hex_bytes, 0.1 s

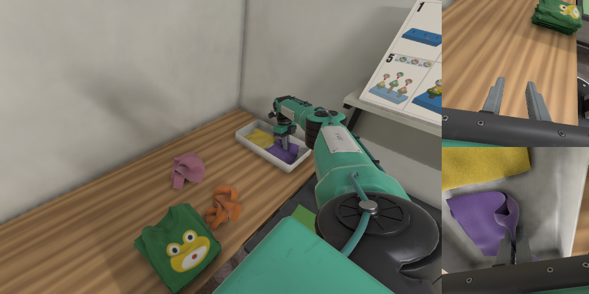R 315 650 774, 19 95 -23, 77 0 64, 4. L -566 499 16, 49 58 65, 80 -1 -60, 32. Base. Head -43 40. Camera 1441, 0 64 76, 100 0 0

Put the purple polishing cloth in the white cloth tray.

800800800800800800FFF800800800800800800B60800800800800800
